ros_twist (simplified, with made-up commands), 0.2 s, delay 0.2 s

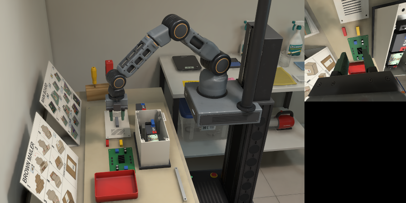R 551 177 988, 1 1 -100, -100 -1 -1, 39. Base. Camera 595 1575 1920, -12 -84 -52, -99 13 2

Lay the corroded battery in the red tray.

twist: {linear: {x: -0.199, y: 0.122, z: -0.002}, angular: {x: 0.00, y: 0.00, z: 0.00}}
gripper: {position: 0.055}
cmd_vel: {linear: {x: 0.000, y: 0.000}, angular: {z: 0.00}}
